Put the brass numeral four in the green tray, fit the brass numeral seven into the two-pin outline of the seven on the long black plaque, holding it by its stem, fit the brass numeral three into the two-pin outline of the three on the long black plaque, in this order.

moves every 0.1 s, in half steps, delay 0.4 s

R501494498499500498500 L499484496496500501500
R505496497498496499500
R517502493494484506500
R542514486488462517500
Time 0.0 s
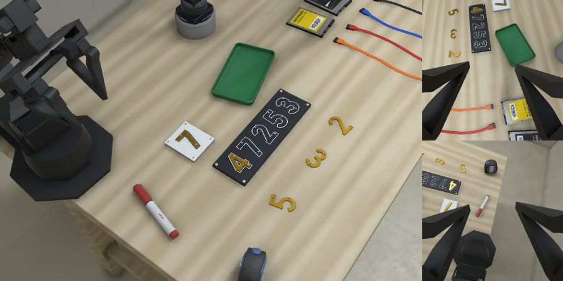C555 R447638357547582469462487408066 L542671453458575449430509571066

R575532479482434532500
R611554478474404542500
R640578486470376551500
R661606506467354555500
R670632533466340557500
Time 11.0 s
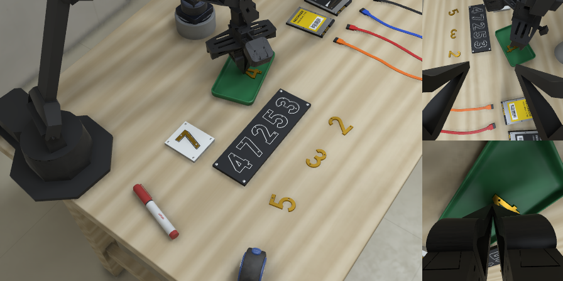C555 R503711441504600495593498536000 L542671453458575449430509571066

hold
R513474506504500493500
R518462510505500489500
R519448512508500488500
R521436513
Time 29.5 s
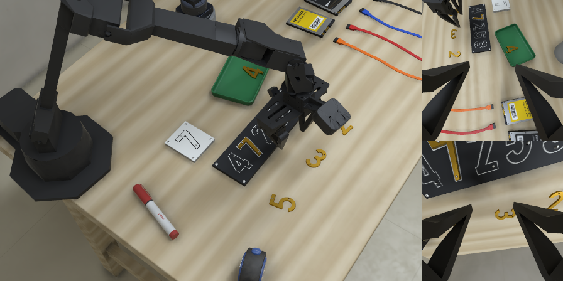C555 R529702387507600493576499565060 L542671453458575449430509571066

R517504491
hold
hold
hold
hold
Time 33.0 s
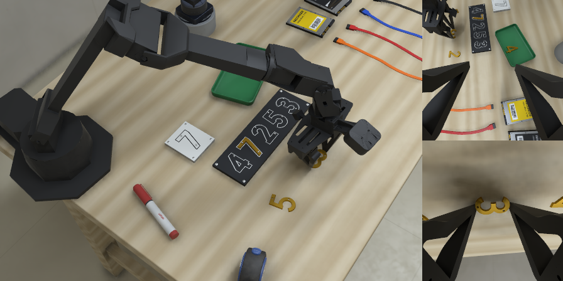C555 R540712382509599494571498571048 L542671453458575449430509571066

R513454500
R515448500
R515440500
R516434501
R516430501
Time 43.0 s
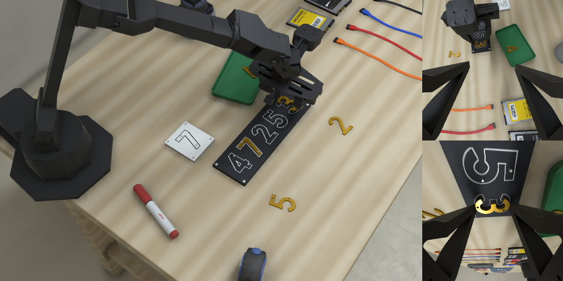C555 R528708418517595525423497563048 L542671453458575449430509571066

R499496502
R498496501500500500500
R496496501
hold
R496496501
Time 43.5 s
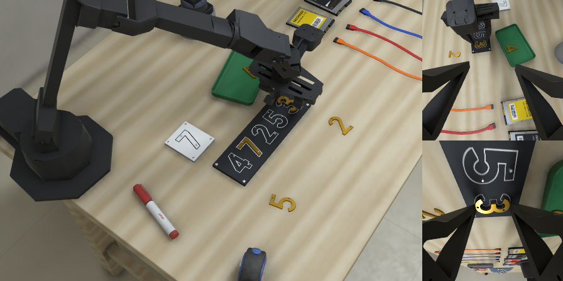C555 R528708418517595525423497563048 L542671453458575449430509571066

hold
hold
hold
hold
R498498501
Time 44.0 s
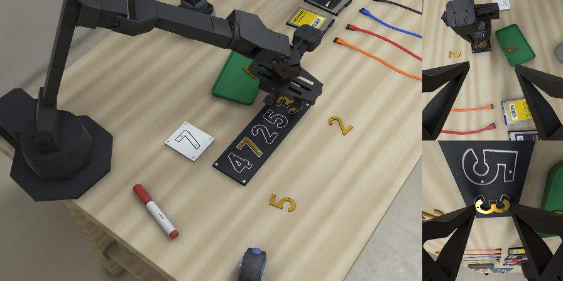C555 R528708418517595525423497564048 L542671453458575449430509571066

R498500501
R498502501
R498504501
R498504501
R498502501500498500510
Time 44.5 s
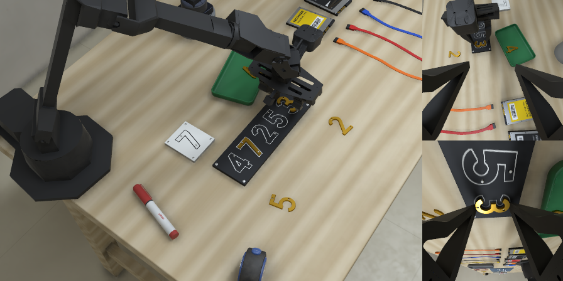C555 R528708418517595525423497564048 L542671453458575449430509571066

R498500501500498500509
hold
hold
hold
hold
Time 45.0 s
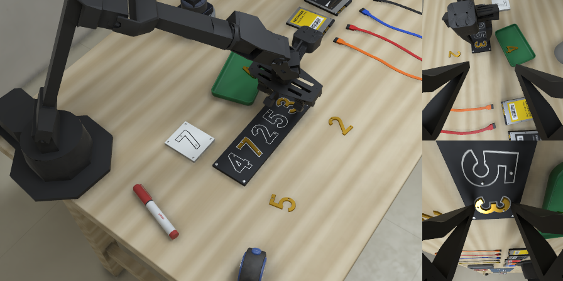C555 R528709417517595525423497564057 L542671453458575449430509571066

R505484504501498496500
R511468505500500494500
R513452504500500492500
R513434504501500490509
R506412502503500482500
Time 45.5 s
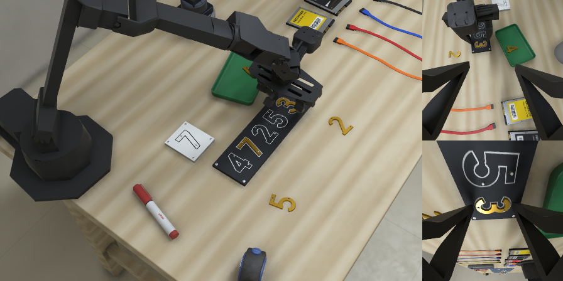C555 R528709417517595525423497564057 L542671453458575449430509571066

R494392498506500475500
R475380492507500464500
R464378489510502455500
R462386488509502450500
R466400489510504453500
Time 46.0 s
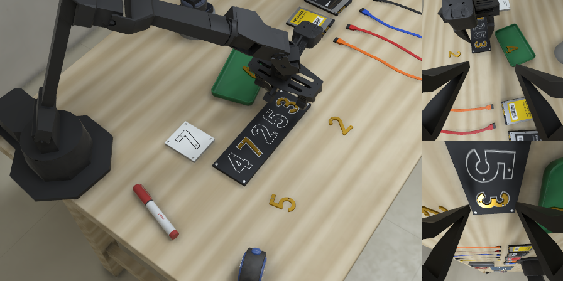C555 R528704417519595525423498564066 L542671453458575449430509571066

R471422491508504461500
R479440494507504469500
R487456494505504478500
hold
hold
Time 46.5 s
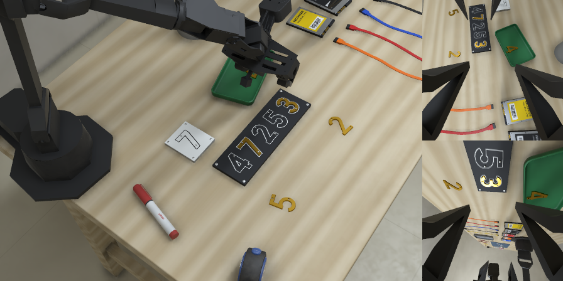C555 R520686416542586529425515564066 L542671453458575449430509571066

hold
hold
hold
hold
hold
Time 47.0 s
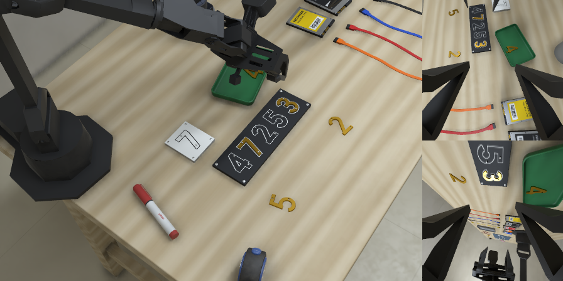C555 R517682415550581530427521565066 L542671453458575449430509571066

hold
hold
hold
hold
hold
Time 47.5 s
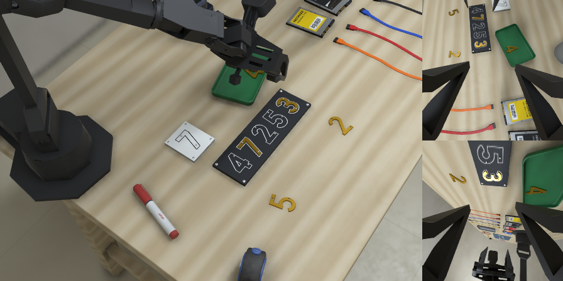C555 R517682415550581530427521565066 L542671453458575449430509571066

hold
hold
hold
hold
hold
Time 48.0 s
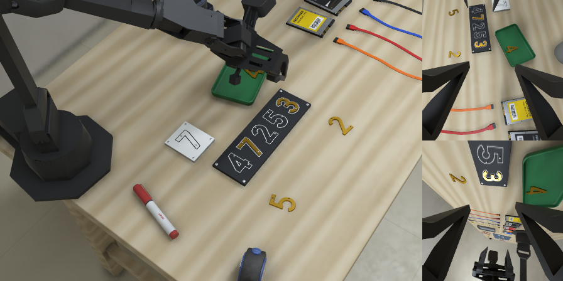C555 R517682415550581530427521565066 L542671453458575449430509571066

hold
hold
hold
hold
hold
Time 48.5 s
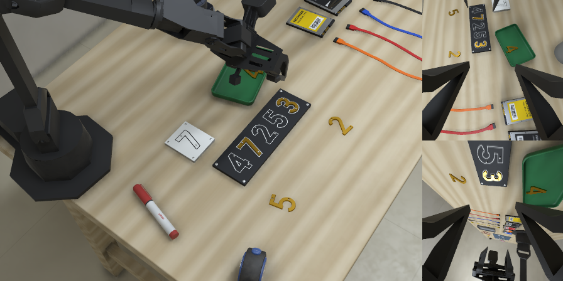C555 R517682415550581530427521565066 L542671453458575449430509571066

done
